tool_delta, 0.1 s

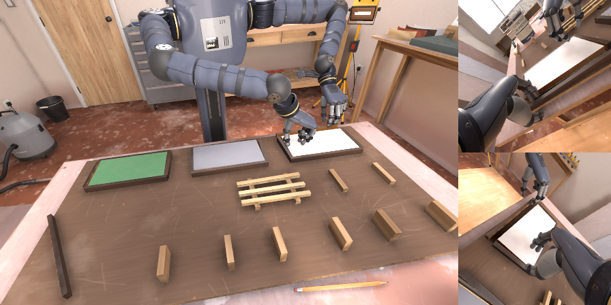R 190 414 554, -6 100 -2, 95 6 31, 35, tips 15 22 125, 24 72 126, 6 72 125, -10 40 66, -21 39 59. L 358 440 711, 2 98 -17, -14 17 97, 30, tips 15 -24 124, 24 -70 125, 6 -67 125, -10 -40 66, -21 -39 60. Base. Camera 482, -4 63 78, 100 6 0

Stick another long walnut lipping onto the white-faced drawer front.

R500500500500500500501t500500499i500500499m500500500r500500500l500500500 L511495493500500500501t500500500i500501500m500497501r500500500l501500500 B500500500
